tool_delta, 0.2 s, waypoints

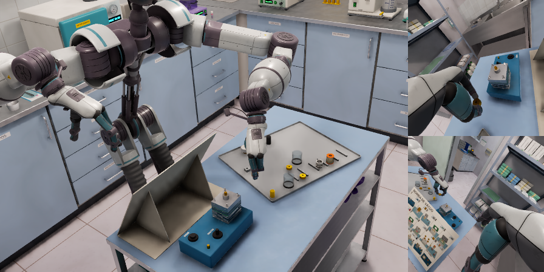R -362 611 1002, 0 100 1, 93 0 -37, 119, tips 21 -14 152, 30 130 154, 6 130 155. L 103 903 1188, 0 100 0, -4 0 100, 7, tips 22 -40 153, 24 -79 154, 9 -55 79. Base. Camera 1075, -5 53 85, 100 8 0

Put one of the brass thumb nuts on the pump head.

R500500500500500500500t500500500i500500500m500500500 L537461489501500500493t501492498i501507498m500500500 B500500500
